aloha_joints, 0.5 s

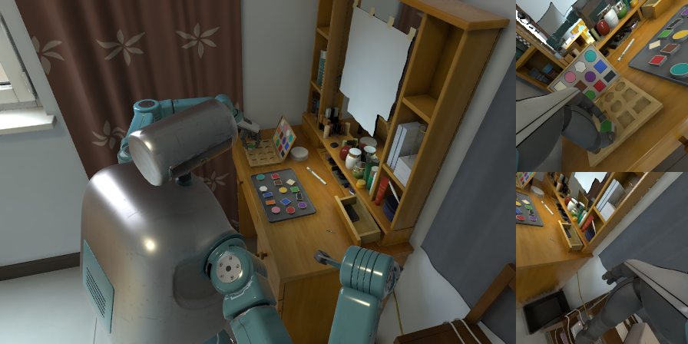R joints -40 66 111 134 102 -99 22, 332 -436 226, 0 0 -100, 100 0 0, 96, tips 15 -12 123, 21 106 124, 4 106 125. L joints 104 63 -88 88 91 -51 -5, 643 343 42, 0 0 -100, -88 48 0, 12, tips 15 -29 124, 16 -67 125, 7 -45 63. Torso joints 119. Base. Camera -105 -576 877, 50 58 -64, 76 -65 0
[1.812, 1.104, -1.537, 1.538, 1.591, -0.885, -0.092, 0.12, 0.015, -0.029, 0.124, 0.016, -0.067, 0.125, 0.007, -0.045, 0.063, -0.700, 1.155, 1.930, 2.345, 1.787, -1.730, 0.383, 1.00, 0.015, -0.012, 0.123, 0.021, 0.106, 0.124, 0.004, 0.106, 0.125, 0.119, 0.000, 0.000, 0.000]

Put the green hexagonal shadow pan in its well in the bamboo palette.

[1.797, 1.111, -1.540, 1.536, 1.577, -0.865, -0.078, 0.00, 0.016, -0.037, 0.122, 0.017, -0.060, 0.124, 0.007, -0.045, 0.063, -0.700, 1.155, 1.930, 2.345, 1.787, -1.731, 0.383, 1.00, 0.015, -0.012, 0.123, 0.021, 0.106, 0.124, 0.004, 0.106, 0.125, 0.119, 0.000, 0.000, 0.000]
